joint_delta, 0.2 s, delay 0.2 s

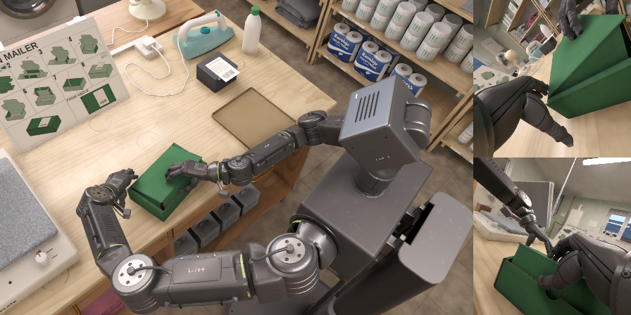R joints 45 19 -80 104 -19 -45 91, 489 137 951, 36 56 -74, 78 26 58, 39, tips 15 13 104, 18 62 105, 3 66 106, -10 66 102, -23 61 91. L joints 69 48 -89 66 133 -44 -75, 598 231 902, 9 -19 -98, -42 88 -21, 81, tips 13 11 103, 17 -89 104, 3 -90 105, -10 -90 102, -24 -87 86. Torso joints 776. Base. Camera 49 502 1945, 31 -47 -83, -76 -65 9

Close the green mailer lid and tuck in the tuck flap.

R534538473544595486484511t498495500i500510500m500506499r500507500l499513500 L499500500499500500499500t500499500i500500500m500500500r500500500l500500500 B500500500
